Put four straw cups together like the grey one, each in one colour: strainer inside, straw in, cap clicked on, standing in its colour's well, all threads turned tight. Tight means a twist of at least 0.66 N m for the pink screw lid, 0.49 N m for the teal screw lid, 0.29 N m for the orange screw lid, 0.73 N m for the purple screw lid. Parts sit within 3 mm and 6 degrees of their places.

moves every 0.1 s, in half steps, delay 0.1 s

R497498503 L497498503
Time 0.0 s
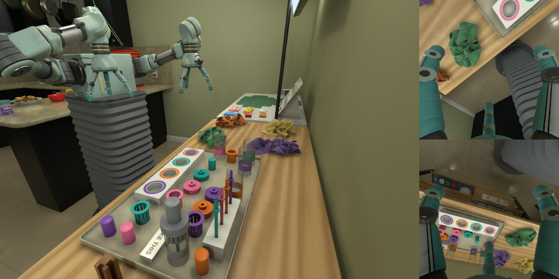C523 R396533448500600500552500585142t500418647i571541647m429541647e358496394 L476533481500600500448500415142t500582647i571459647m429459647e468486551

B502498501
B507492503
L499498501 B515484506
B523476509
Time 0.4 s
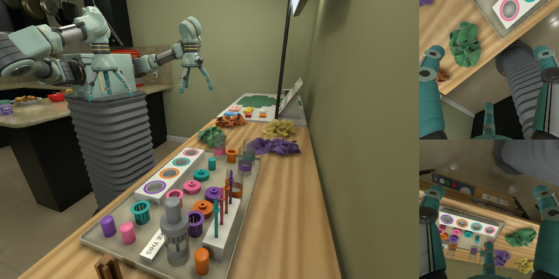C523 R396532447500600500552500585142t500418647i571541647m429541647e358496392 L476532481500600500448500415142t500582647i571459647m429459647e468486549

B531469512
B537463515
B543457517
B547453519
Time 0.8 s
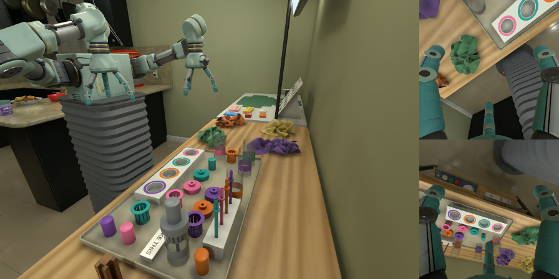C523 R405533427500600500549500587142t500418647i571541647m429541647e369497371 L484533464500600500451500413142t500582647i571459647m429459647e472486533

R497496503 B550450520
B551449521
B552448521
B551448520
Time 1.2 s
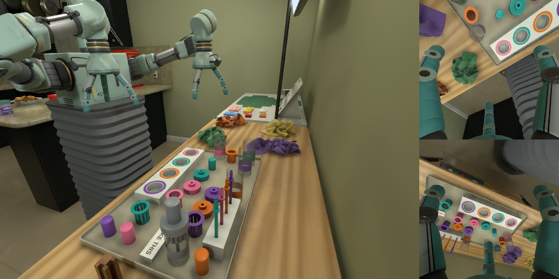C523 R416533406500600500544500590142t500418647i571541647m429541647e381496352 L493533447500600500456500410142t500582647i571459647m429459647e477486518

B549450519
B546454518
B541459517
B535465514
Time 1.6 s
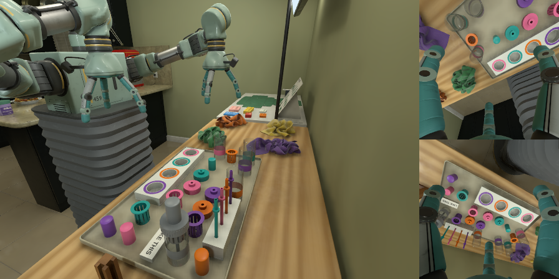C523 R431533380500600501539499592142t500418647i571541647m429541647e401496322 L505533425500600500461500408142t500582647i571459647m429459647e486486494

B528472511
B521479508
B513486506
hold
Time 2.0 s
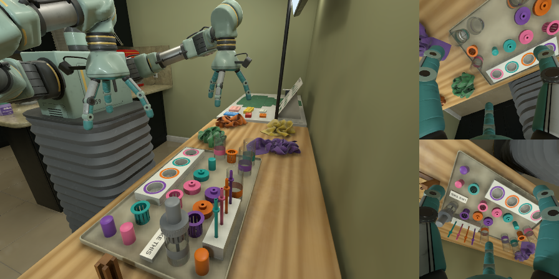C523 R438533370500600501536499593142t500418647i571541647m429541647e410496311 L510533417500600500464500407142t500582647i571459647m429459647e490486485

hold
hold
L498498504
hold
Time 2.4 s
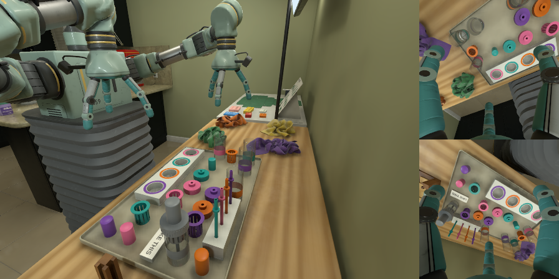C523 R437532371500600500536500593142t500418647i571541647m429541647e410496310 L510532419500600500464500407142t500582647i571459647m429459647e490486485

hold
hold
hold
hold
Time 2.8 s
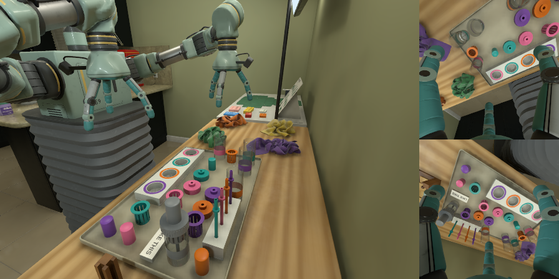C523 R438533370500600501536500593142t500418647i571541647m429541647e410496310 L511533417500600500464500407142t500582647i571459647m429459647e490486484

hold
hold
hold
hold
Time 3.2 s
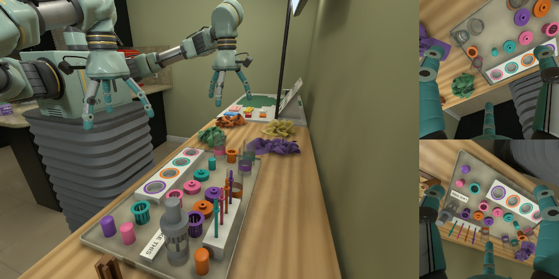C523 R438533370500600500536500593142t500418647i571541647m429541647e410496310 L510532418500600500464500407142t500582647i571459647m429459647e490486484

R517504503500496500500t500505500i496498500m504498500 L495514513t500495500i495503500m505503500
R538508505500492500500t500512500i490494500m510494500 L494530528t500488500i489506500m511506500
R572518509500484500500t500511500i490494500m510494500 L492558549t500488500i490506500m510506500
R597524513500478500500t500509499i491495499m509495499 L491576563t500491500i491505500m509505500
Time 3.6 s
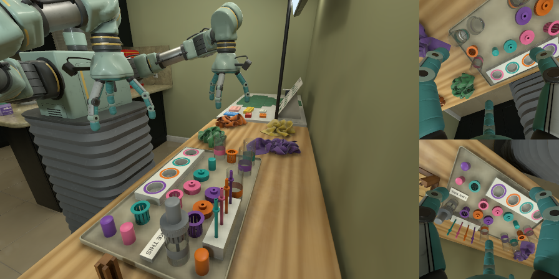C523 R443534370500600501533499595127t500429647i562536647m438536647e412497312 L510537421500600500464500407126t500571647i561465647m439465647e491489488

R617528513499474499500t500506500i491495500m509495500 L491592575t500494500i490506500m510506500
R624530512499474499500t500505500i490494500m510494500 L489598579500498500500t500495500i490506500m510506500
R624530512499472499500t500506500i490494500m510494500 L485602580t500495500i491505500m509505500
R624532512499472499500t500507500i490494500m510494500 L484600579t500493500i490506500m510505500
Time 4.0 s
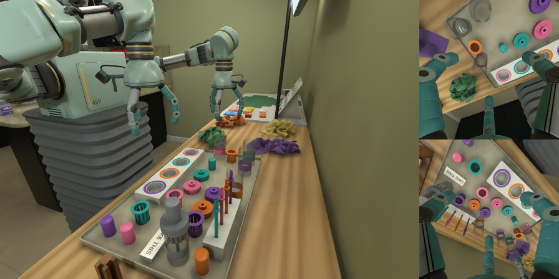C523 R463539372499600500518500598104t500436647i551529647m449529647e421497318 L509553433500600500464500407104t500564647i550471647m450471647e492499502

R624532512500472497500t500508500i490494500m510494500 L485592572t500492500i490506500m510506500
R626532510500472497500t500508500i490494500m510494500 L487582565t500492500i490506500m510506500
R624534509500472497500t500508500i491495500m509495500 L490564551t500492500i491505500m509505500
R624536509499472499500t500508500i496498500m504498500 L492546538t500491500i496502500m504503500
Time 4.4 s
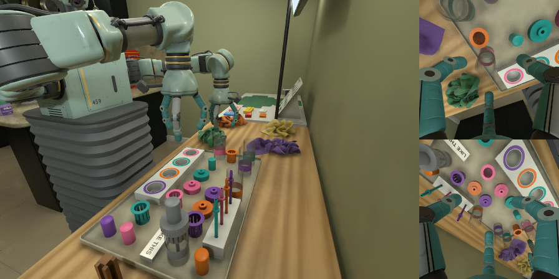C523 R481544374500600500504500600083t500445647i540523647m460523647e429497325 L507566443500600500465500406083t500555647i540477647m460477647e491507511

R621542509500474497500t500509500i497498500m503498500 L495526521t500491500i497502500m503502500
R619548509500474497500i499500500m501500500 Lt500490500
R611558510501474499500t500505499i490494498m510494498 Lt500496499i490506498m510505498
R602570508500472497500t500503500i499499500m501499500 Lt500498500i499501500m501501500
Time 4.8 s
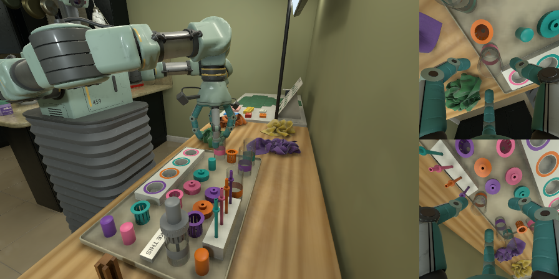C523 R504553375499600500487500599068t500455647i535520647m465520647e442500342 L506571447500600500465500406066t500543647i535480647m465480647e490511516

R579578508500474497500t500506499i494497499m506497499 Lt500498500
R554582504500478497500t500503501i503502501m497502501
R527572502500486497500t500501500 Lm498499500
R508556500 Li501499500
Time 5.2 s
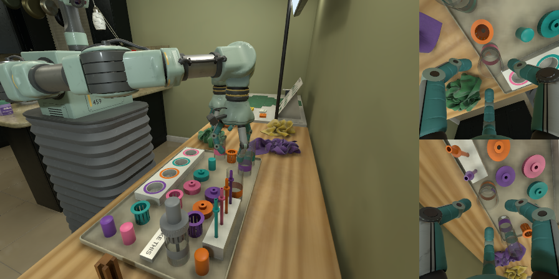C523 R515565376499600500475500597062t500459647i533519646m467519646e447506351 L507571447500600500465500406066t500542647i535480647m465480647e490511516

R499534499i502501500m498501500
hold
R494502500500500500500
hold
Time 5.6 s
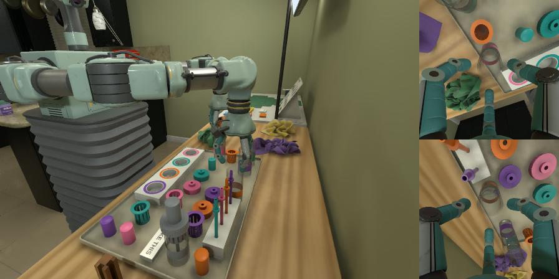C523 R516571376500600500473500596066t500458646i535521647m465521647e448511353 L506571447500600500465500407066t500541647i536479647m464480647e490511515

hold
hold
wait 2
R493496498 L496494498
R492494497 L493494498
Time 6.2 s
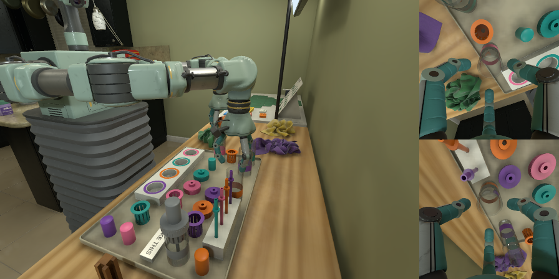C523 R516571376500600500473500596066t500458646i535521647m465521647e448511353 L506571447500600500465500406066t500541647i536479647m464480647e490511515

hold
hold
hold
L499498499
L499510499
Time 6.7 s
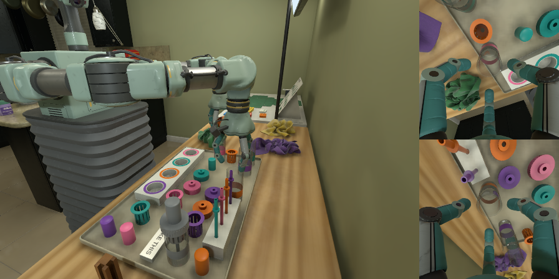C523 R515570376500600500473500596066t500458646i535521647m465521647e448510352 L506571447500600500465500406066t500541647i536479647m464480647e490510516

L499524499
L497540497
L496550498e502540493
L497546500
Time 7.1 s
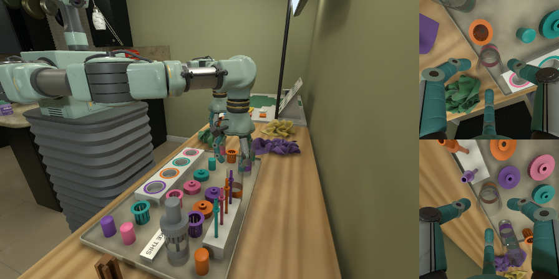C523 R515570376500600500473500596066t500458646i535521647m465521647e448510352 L506576446500600500465500407066t500541647i536479647m464480647e490514515

L497536500
L499520499
hold
hold
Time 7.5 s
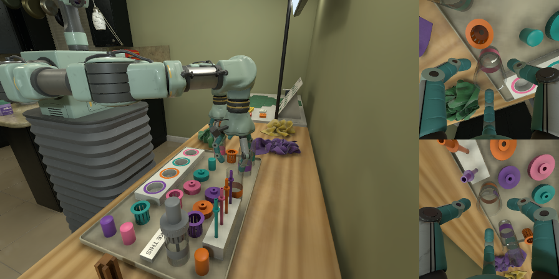C523 R515570376500600500473500596066t500458646i535521647m465521647e448510352 L506581446500600500465500406066t500541647i536479647m464480647e490518515

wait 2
R496510498 L497498500t500495500i495503500m505502500
R496526498
R494544500 L497500500t500494500i495503500m505502500
R494552500 Lt500494500i495503500m505503500
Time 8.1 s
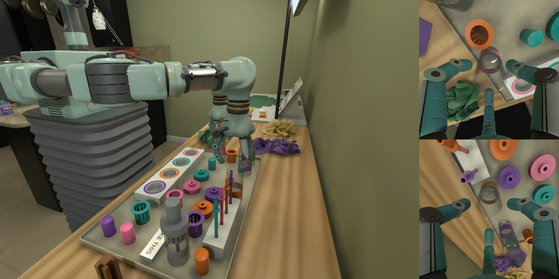C523 R515573376500600500473500596066t500458646i535521647m465521647e448512352 L506581446500600500465500406058t500537647i532482647m468481647e490518515

R494548500 Lt500494500i495503500m504503500
R496538498 Lt500494500i495503500m504503500
R496520498 L496496498t500500499i495503500m500501500
Lt500496499i496502499m504503499
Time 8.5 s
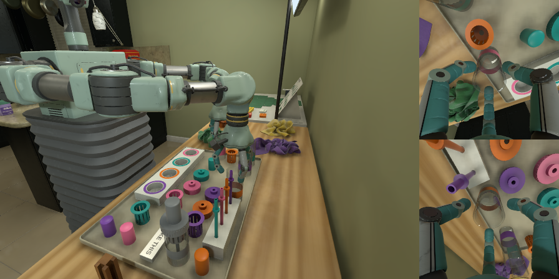C523 R515580376500600500473500596066t500458646i535521647m465521647e448516352 L506582446500600500465500406049t500532647i528484647m471483647e490518515

Lt500490497i489506496m512507496
L497494500t500484495i483510492m520511492
L497478500t500483494i481512491m521512491
L496460498
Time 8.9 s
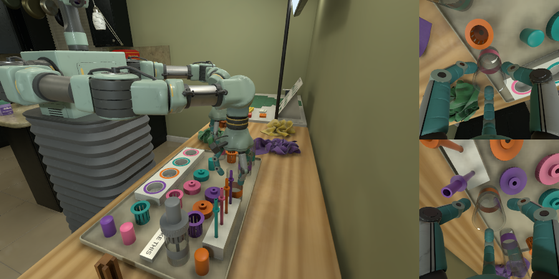C523 R515581376500600500473500596066t500458646i535521647m465521647e448517352 L506582446500600500465500406046t500531647i526485647m472484647e490518515

L484446498
L466442499500498500500
L434444497
L404448497
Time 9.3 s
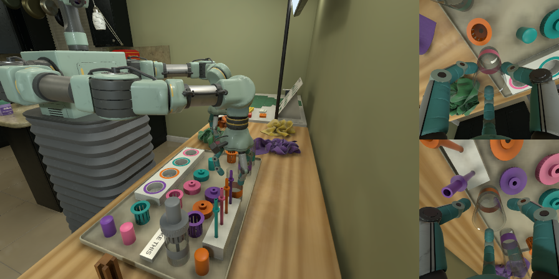C523 R515581376500600500473500596066t500458646i535521647m465521647e448517352 L505575446500600500465500406045t500530646i525485646m472484646e490514516

L384458497
L376470499
L383486498
L398500497
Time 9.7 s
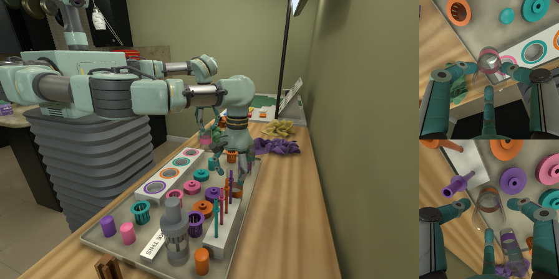C523 R515581376500600500473500596066t500458646i535521647m465521647e448517352 L488568446501600500465500406045t500530646i525485646m472484646e490511517

L428514497
L455522499
L477520499
L489510500
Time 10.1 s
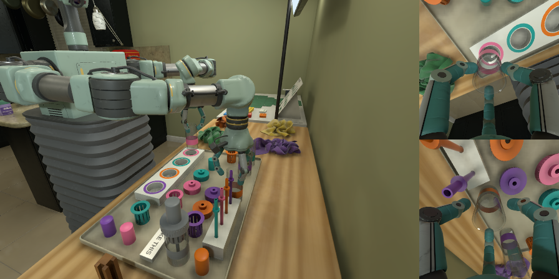C523 R515581376500600500473500596066t500458646i535521647m465521647e448517352 L475569446501600500465500406045t500530646i525485646m472484646e491513514

hold
hold
hold
L496504498
L494512500500498500500
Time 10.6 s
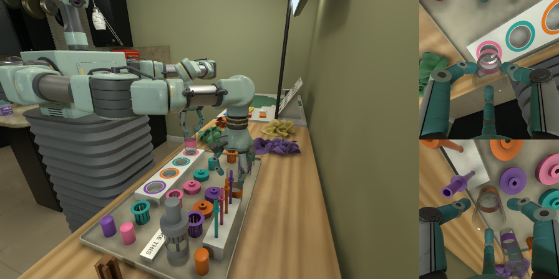C523 R515581376500600500473500596066t500458646i535521647m465521647e448517352 L474571446500600500465500406045t500530646i525485646m472484646e491514514

L494518500500488500500
L496518498500476500500
L497514497500464500500
L497514497500456500500
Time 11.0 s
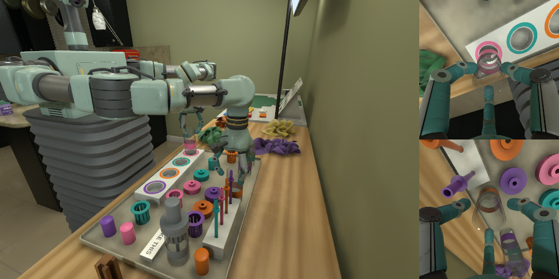C523 R515581376500600500473500596066t500458646i535521647m465521647e448517352 L473574446500600500473500404045t500530646i525485646m472484646e491517514

L497514500500452500500
L497514500500454500500
L497516500500462500500
L499518499499476499500e496532498
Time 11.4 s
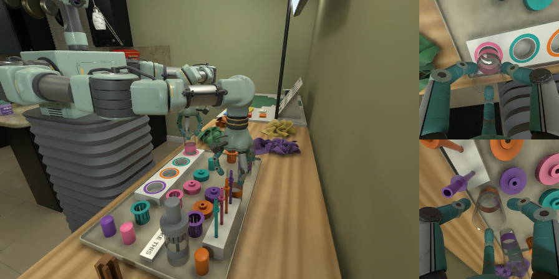C523 R515581376500600500473500596066t500458646i535521647m465521647e448517352 L473577446500600500501500400045t500530646i525485646m472484646e490521514

L496520498e497526500
L496518498
L496510498500498500500
hold
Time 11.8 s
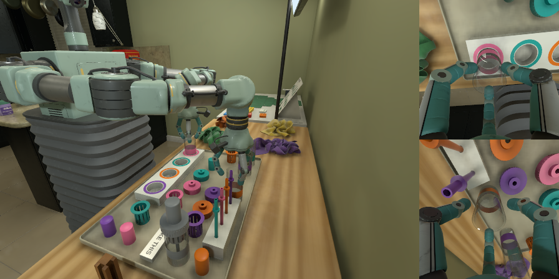C523 R515581376500600500473500596066t500458646i535521647m465521647e448517352 L473580446500600499506499400045t500530646i526485646m472484646e490525514

hold
hold
R496500498t500505500i495497500m505497500 Lt500492498i491506497m510506497
L497498500t500501500i499500500m501500500
Rt500505500 Lt500502500i501499500m499499500
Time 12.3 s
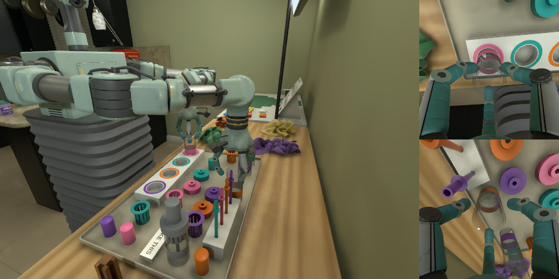C523 R515581376500600500473500596062t500461646i534519647m466519647e448517352 L473580446500600499507499400046t500531647i526485647m472483646e490525514

Rt500505500i495497500m505497500 L497494500t500503500i502499500m498499500
Rt500505500i495497500m505497500 L496478498t500503500i503499500m497499500
Rt500505500i495497500m505497500 L499460499t500507500i508496500m493497500
Rt500505500i495497500m505497500 L503444497t500507500m494497500
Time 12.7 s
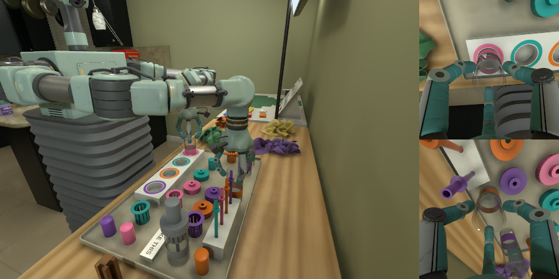C523 R515582376500600500473500596049t500467646i528516647m472516647e448518352 L473579446500600499507499400053t500535647i529483647m469482647e490523514

Rt500503499i495497498m505497498 L513438496500498500500m496498500
Rt500508497i488493495m512493495 L539446488500494500500
R497496500t500514495i481489492m519489492 L567460483501490499500
R497478500t500516494i480489491m520489491 L597478477500488500500
